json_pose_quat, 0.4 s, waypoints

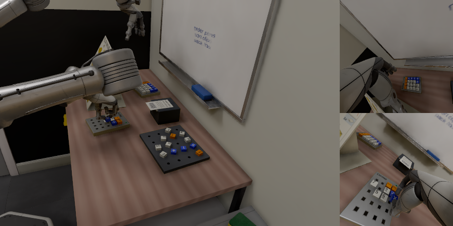R 564 -3 821, 3 0 -100, 98 -17 3, 5, tips 17 35 122, 19 66 124, 7 47 72, -11 45 64. L 799 162 1113, 0 0 -100, -87 -50 0, 104, tips 9 10 133, 25 -112 135, 6 -113 135, -11 -113 131. Base. Camera 214 -817 1379, 56 65 -51, 79 -61 8
{"right": {"position": [0.564, -0.003, 0.821], "rotation": [0.008, 0.766, 0.642, 0.013], "gripper": 0.005, "thumb": [0.017, 0.035, 0.122], "index": [0.019, 0.066, 0.124], "middle": [0.007, 0.047, 0.072], "ring": [-0.011, 0.045, 0.064]}, "left": {"position": [0.799, 0.162, 1.113], "rotation": [0.000, -0.865, 0.502, 0.001], "gripper": 0.104, "thumb": [0.009, 0.010, 0.133], "index": [0.025, -0.112, 0.135], "middle": [0.006, -0.113, 0.135], "ring": [-0.011, -0.113, 0.131]}, "base": [0.000, 0.000, 0.000]}

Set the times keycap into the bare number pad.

{"right": {"position": [0.565, -0.005, 0.820], "rotation": [0.007, 0.766, 0.643, 0.013], "gripper": 0.000, "thumb": [0.018, 0.040, 0.121], "index": [0.019, 0.062, 0.122]}, "left": {"rotation": [0.001, -0.865, 0.502, 0.001]}}
